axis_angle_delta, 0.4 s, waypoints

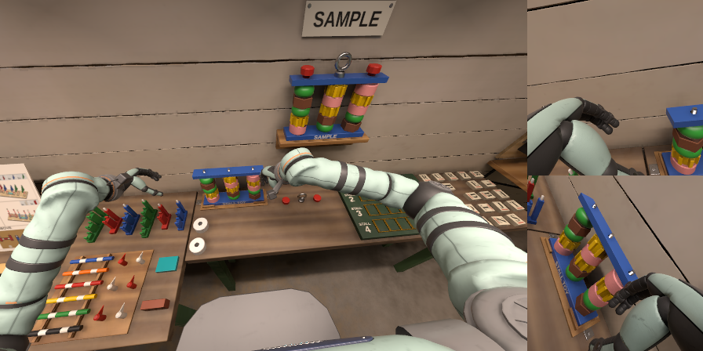R 451 -65 173, 2 1 -100, 89 45 3, 43, tips 13 11 104, 18 66 106, 3 67 106. L 466 282 211, 21 -54 -82, -93 -36 0, 60, tips 13 -3 105, 18 -76 106, 4 -76 105. Base. Head -6 46. Camera 89 -7 634, 67 -7 -74, -10 -99 0

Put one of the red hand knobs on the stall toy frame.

right position: 4.6 -8.1 -12.2; rotation: -0.04 0.05 1.00 22.7; gripper: 4.2; thumb: 0.0 0.0 0.0; index: 0.0 0.0 0.0; middle: 0.0 0.0 0.0
left position: 0.0 0.0 0.0; rotation: 0.76 0.39 0.52 0.1; gripper: 6.1; thumb: 0.0 0.0 0.0; index: 0.0 0.0 0.0
base: 0.0 0.0 0.0
